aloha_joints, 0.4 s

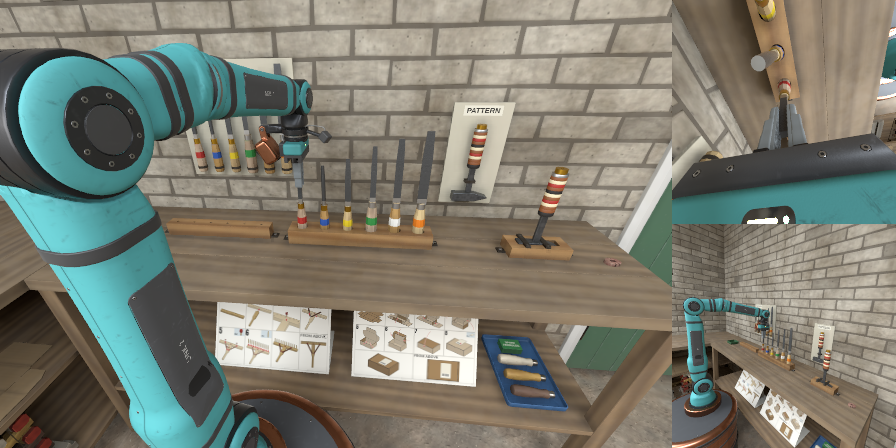R joints 33 -7 106 0 81 -99, 502 -285 191, 0 0 -100, -92 40 0, 10. Camera -296 -140 507, 83 -26 -49, -31 -95 -1
[0.573, -0.119, 1.843, 0.000, 1.415, -1.731, 0.09]

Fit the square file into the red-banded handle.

[0.572, -0.118, 1.848, 0.000, 1.410, -1.730, 0.31]
